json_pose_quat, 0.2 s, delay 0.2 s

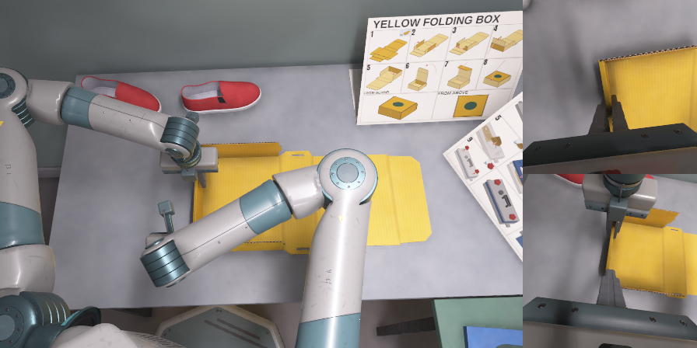R 360 125 120, 41 17 -90, 40 -91 1, 0. L 497 192 40, 0 0 -100, 41 -91 0, 9. Base. Camera 200 -139 1080, 34 17 -93, 39 -92 -3
{"right": {"position": [0.360, 0.125, 0.120], "rotation": [0.040, -0.953, -0.202, -0.224], "gripper": 0.000}, "left": {"position": [0.497, 0.192, 0.040], "rotation": [0.001, 0.978, 0.207, -0.002], "gripper": 0.009}, "base": [0.000, 0.000, 0.000]}

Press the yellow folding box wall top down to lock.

{"right": {"position": [0.359, 0.126, 0.120], "rotation": [0.044, -0.953, -0.202, -0.220]}, "left": {"position": [0.497, 0.191, 0.039], "rotation": [0.001, 0.978, 0.207, -0.001], "gripper": 0.008}, "base": [0.000, 0.000, 0.001]}
